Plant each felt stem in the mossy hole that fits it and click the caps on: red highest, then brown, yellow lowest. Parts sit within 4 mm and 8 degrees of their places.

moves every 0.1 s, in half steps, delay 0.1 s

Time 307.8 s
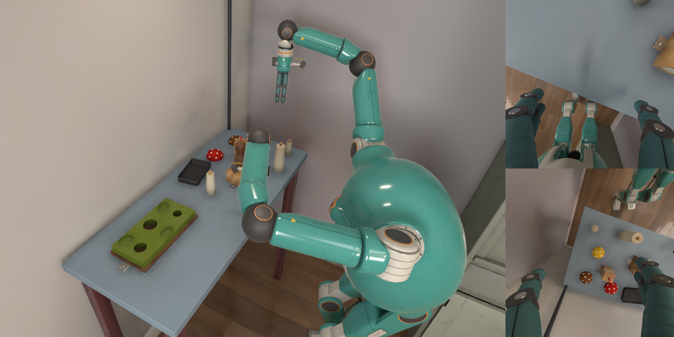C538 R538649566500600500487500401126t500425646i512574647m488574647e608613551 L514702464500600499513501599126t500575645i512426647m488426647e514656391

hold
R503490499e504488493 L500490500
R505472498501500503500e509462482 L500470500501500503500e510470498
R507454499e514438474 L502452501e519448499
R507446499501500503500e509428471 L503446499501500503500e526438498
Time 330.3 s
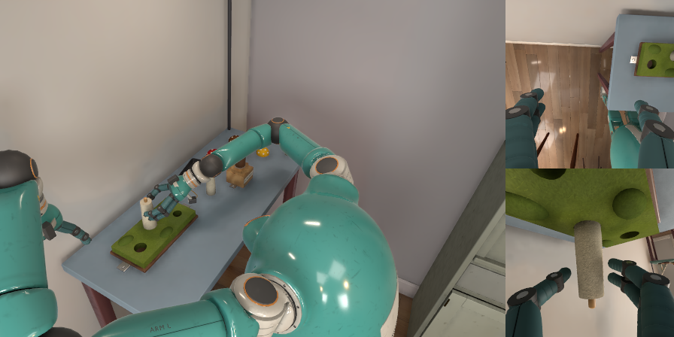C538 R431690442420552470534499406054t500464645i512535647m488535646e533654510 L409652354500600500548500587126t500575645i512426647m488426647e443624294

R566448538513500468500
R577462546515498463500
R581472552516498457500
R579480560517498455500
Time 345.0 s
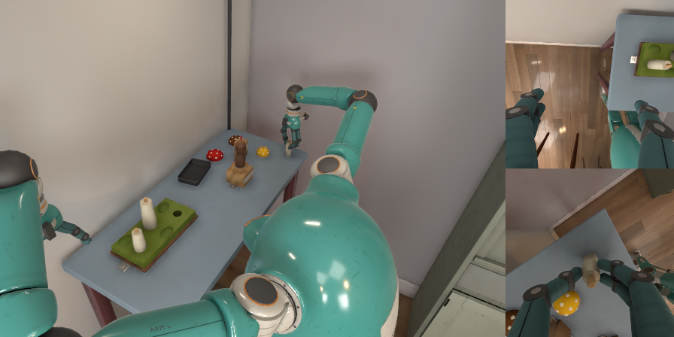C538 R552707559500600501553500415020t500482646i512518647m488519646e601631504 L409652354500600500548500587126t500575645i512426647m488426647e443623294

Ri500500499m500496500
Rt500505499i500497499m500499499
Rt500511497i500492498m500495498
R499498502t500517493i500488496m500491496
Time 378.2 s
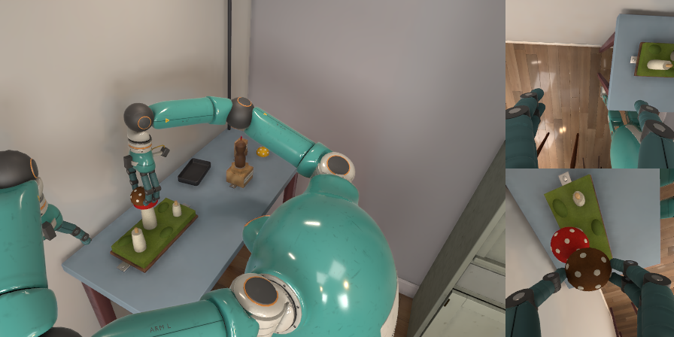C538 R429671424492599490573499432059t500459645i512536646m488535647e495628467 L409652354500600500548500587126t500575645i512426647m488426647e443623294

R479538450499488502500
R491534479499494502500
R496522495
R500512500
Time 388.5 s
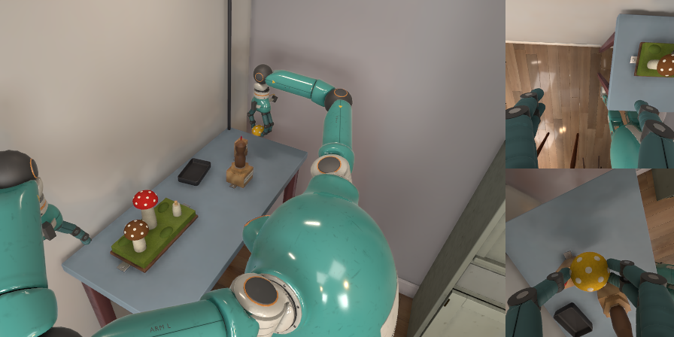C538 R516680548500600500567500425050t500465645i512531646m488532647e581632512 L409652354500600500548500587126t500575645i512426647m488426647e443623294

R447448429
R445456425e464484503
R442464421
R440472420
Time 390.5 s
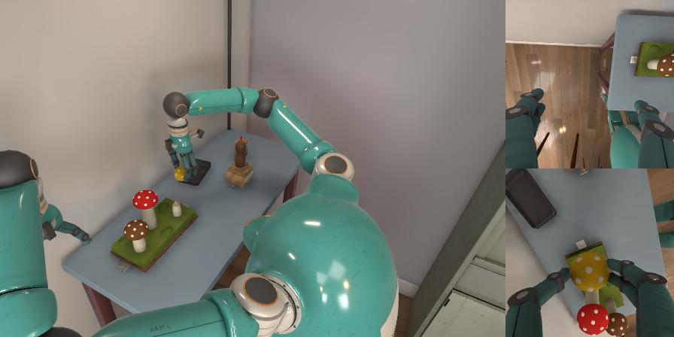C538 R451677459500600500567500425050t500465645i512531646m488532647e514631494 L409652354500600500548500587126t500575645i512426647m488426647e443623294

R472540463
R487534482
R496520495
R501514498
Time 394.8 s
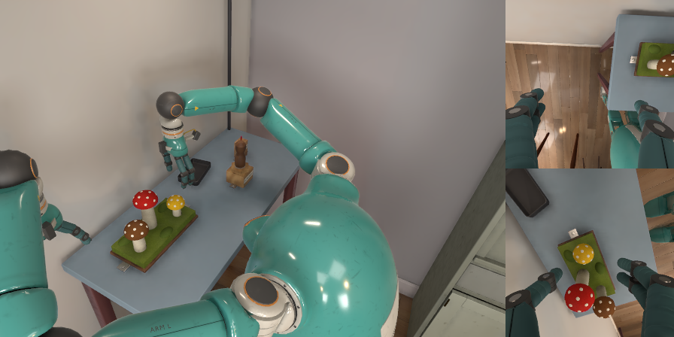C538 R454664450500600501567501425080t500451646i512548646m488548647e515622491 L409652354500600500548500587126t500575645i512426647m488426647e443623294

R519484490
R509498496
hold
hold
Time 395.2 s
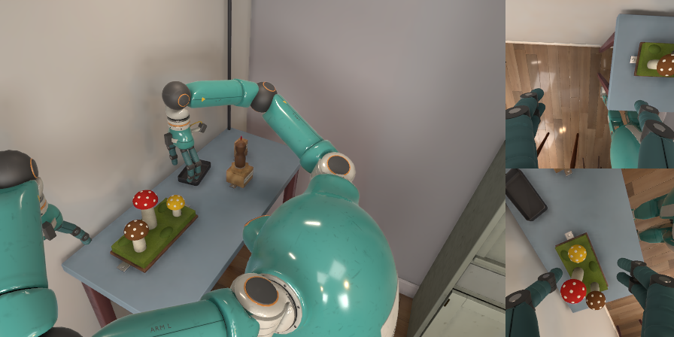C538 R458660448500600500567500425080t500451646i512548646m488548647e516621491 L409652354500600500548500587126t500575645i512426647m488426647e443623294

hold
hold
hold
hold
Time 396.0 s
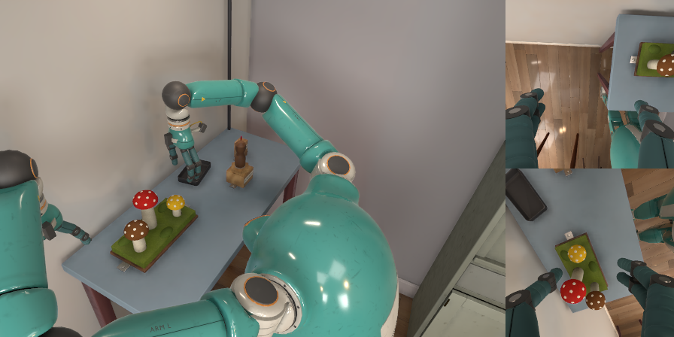C538 R458660448500600500567500425080t500451646i512548646m488548647e516621491 L409652354500600500548500587126t500575645i512426647m488426647e443623294

done
